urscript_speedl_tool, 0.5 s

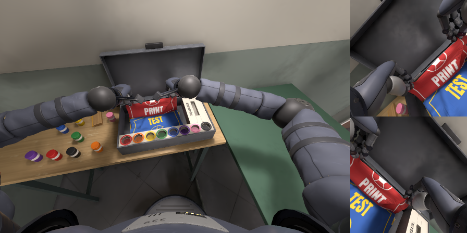R -18 429 458, -5 97 24, -38 -24 90, 0, tips 12 46 123, 23 53 126, 3 56 126, -13 47 122, -28 49 109. L -207 431 420, -5 97 24, 1 24 -97, 0, tips 15 -39 124, 21 -52 126, 4 -48 124, -12 -47 122, -28 -49 109. Base. Head 0 52. Camera 555, 0 79 62, 100 0 0

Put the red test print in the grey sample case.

speedl(in_tool([0.012, -0.062, 0.032, 0.15, 0.03, 0.00]), a=5) # right
rq_move(255) # right
set_thumb([0.000, 0.000, 0.000]) # right
set_index([0.000, 0.000, 0.000]) # right
set_middle([0.000, 0.000, 0.000]) # right
set_ring([0.000, 0.000, 0.000]) # right
set_little([0.000, 0.000, 0.000]) # right
speedl(in_tool([0.012, 0.064, 0.032, -0.14, 0.02, 0.00]), a=5) # left
rq_move(255) # left
set_thumb([0.000, 0.000, 0.000]) # left
set_index([0.000, 0.000, 0.000]) # left
set_middle([0.000, 0.000, 0.000]) # left
set_ring([0.000, 0.000, 0.000]) # left
set_little([0.000, 0.000, 0.000]) # left
set_base([0.000, 0.000, 0.000])
set_head([0.00, 0.00])
